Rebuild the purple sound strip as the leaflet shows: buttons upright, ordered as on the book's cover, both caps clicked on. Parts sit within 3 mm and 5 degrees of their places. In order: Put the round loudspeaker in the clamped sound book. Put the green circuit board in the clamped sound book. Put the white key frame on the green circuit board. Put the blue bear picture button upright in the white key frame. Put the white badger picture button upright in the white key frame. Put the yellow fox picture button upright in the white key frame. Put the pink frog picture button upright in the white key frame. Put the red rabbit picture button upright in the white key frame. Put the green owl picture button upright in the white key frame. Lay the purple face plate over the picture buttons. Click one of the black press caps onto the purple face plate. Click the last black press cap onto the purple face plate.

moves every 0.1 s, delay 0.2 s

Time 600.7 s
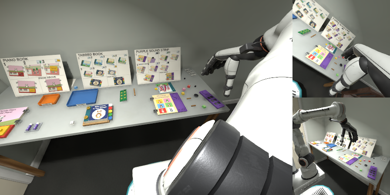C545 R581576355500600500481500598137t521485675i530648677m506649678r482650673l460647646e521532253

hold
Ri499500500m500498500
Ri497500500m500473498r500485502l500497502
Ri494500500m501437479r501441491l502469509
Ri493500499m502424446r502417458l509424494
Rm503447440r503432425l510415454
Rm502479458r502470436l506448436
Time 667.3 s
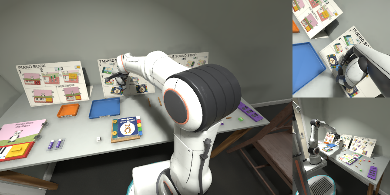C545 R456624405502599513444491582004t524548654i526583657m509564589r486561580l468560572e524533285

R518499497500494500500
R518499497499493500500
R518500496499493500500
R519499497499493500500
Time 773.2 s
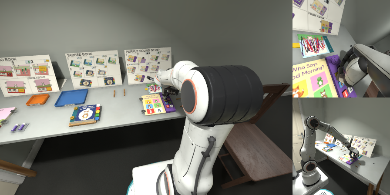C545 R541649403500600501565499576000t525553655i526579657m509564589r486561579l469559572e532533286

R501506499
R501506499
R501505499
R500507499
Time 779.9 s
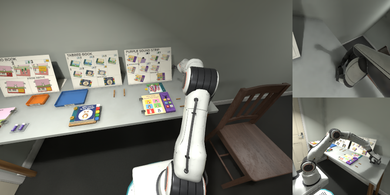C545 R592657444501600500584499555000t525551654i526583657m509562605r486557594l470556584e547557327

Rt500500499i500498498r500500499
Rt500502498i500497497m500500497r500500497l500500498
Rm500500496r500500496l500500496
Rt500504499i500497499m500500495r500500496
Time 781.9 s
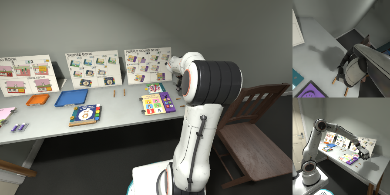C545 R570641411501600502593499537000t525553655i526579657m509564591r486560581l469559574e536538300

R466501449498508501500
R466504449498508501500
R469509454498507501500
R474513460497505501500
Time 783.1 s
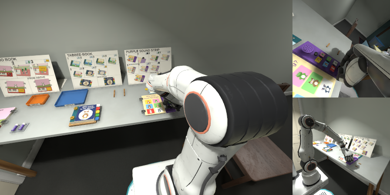C545 R545649374501600500598499517000t524553655i526579657m509564590r486561580l469559573e531531277

R501500500
R501501501
R501501501501501501500
hold
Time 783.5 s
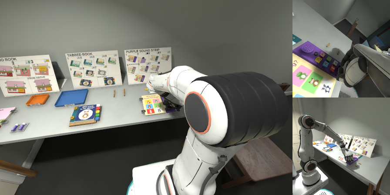C545 R545649374500600500598500517000t524553655i526579657m509564590r486561580l469559573e531531277

R500499500500500500500
hold
hold
R500500499
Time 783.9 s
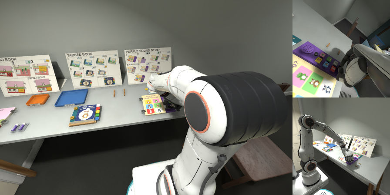C545 R545649375499600500599500517000t524553655i526579657m509564590r486561580l469559573e531531277

R500500498500500499500
hold
R500500499
R501502500
R501505500
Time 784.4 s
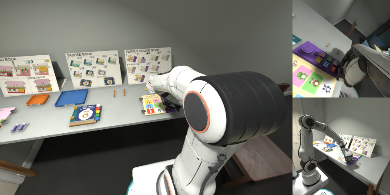C545 R545649375500600500599499517000t524553655i526579657m509564590r486561580l469559573e531531278

R500506499
R500506499
R501506500
R501507500
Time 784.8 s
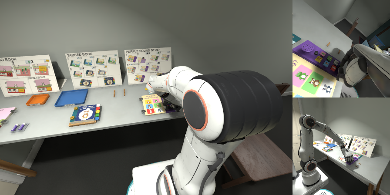C545 R545651374500600500599500517000t524553655i526579657m509564590r486561580l469559573e531532279

R500507500
hold
hold
R500504500
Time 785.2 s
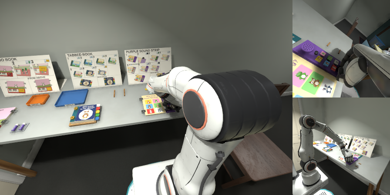C544 R545652375500600501599499517000t524553654i526579656m509564590r486561580l469559573e531532279

R500501500
R500499500
R500497500
hold
hold
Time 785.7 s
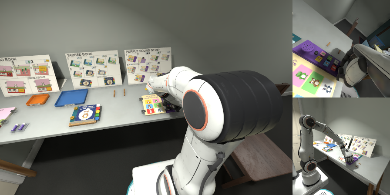C545 R545651374500600501599499517000t524553655i526579657m509564590r486561580l469559573e531532279

Rt501505497i501494497m500500499r499500499
Rt500502499i500498499r500500499
Rt500499500i500501500m500500501r501500500
Rt500498500i500502500m500500501r500500501
Rt500498500i499503500
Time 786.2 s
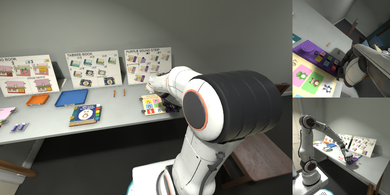C545 R545651374501600500599499517000t524553655i526579657m509564589r486561580l469559572e531532279

Rt500496500i499505500m500500503r499499502l500499502
Rt500496500i499505500r499500505l500498505
Rm500500508r500500506l500498504
Rt501499499m499500509r500500506l501498507
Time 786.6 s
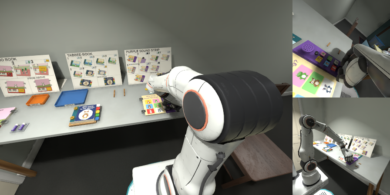C545 R545651375501600500599499517003t524550655i525584657m509564592r486560582l469559574e531532278

Rm500499505r500496506l501499506
Rm500500503r500497505l501499506
Rm500500503r500498504l500500503
hold
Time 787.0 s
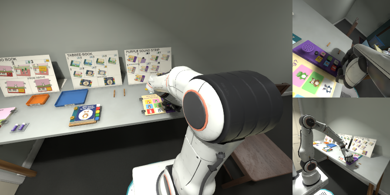C545 R545651375500600500599499517006t525548654i525586657m509563600r486558590l469556582e531532278

Rm500500503r500500502l501500501
Rr500500501
R501498500m500499502
R501489499501500500500
R500479499502500500500t500497500i500502499m500499501
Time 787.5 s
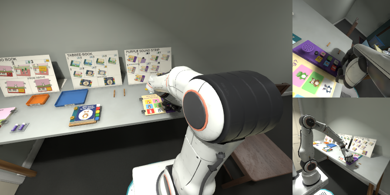C545 R545651374500600500599499517006t525548654i525586657m509563604r486557594l470556585e531532278

R500471498507500500500t499491500i499508499
R500468497512500499500t499486500i499513499
R500470495515500499500t498487502i498513502
R500473496516500499500
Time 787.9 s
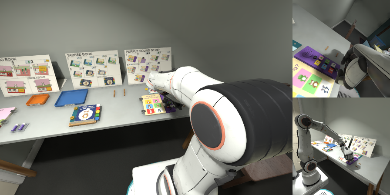C545 R545641375501600508599498517014t524542654i524592656m509562605r486557594l470556585e532531272

R500475496516500499500
R500474497515500499500
R500471497513500499500
R500471498509500499500
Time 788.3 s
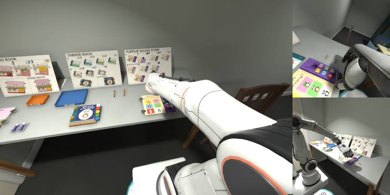C545 R545629374502595531598492516029t522531656i523602658m509562605r486557594l470556585e537531255

R500481499505500500500
R501494500
hold
hold
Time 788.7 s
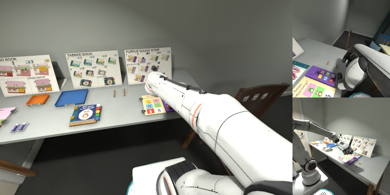C544 R545619374503591542598490515030t522531656i523602658m509562605r486557594l470556585e540533244

hold
hold
hold
hold
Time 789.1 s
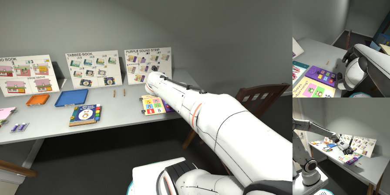C545 R545619374503591542598490515030t522531656i523602658m509562605r486557594l470556585e540533244

hold
hold
R500500500
hold
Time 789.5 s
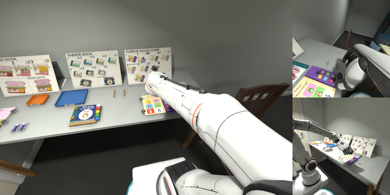C545 R545619374503591542598490515030t522531656i523602658m509562605r486557594l470556585e540533244

done
